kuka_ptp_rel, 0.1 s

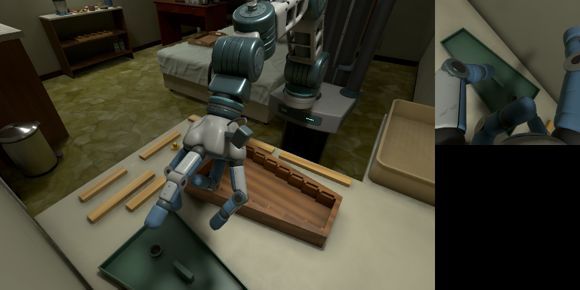R joints -17 14 29 81 -9 29 91, 821 129 181, 63 17 -75, 18 -98 -7, 59, tips 0 -39 157, 107 0 151, 0 39 157, 24 0 98. Torso joints 499. Base. Camera 973 308 507, -59 -51 -63, -64 76 -1

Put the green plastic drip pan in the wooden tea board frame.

PTP_REL {A1 -2.82, A2 3.00, A3 3.00, A4 -2.15, A5 1.48, A6 -0.18, A7 0.12}
GRIP(59.0)
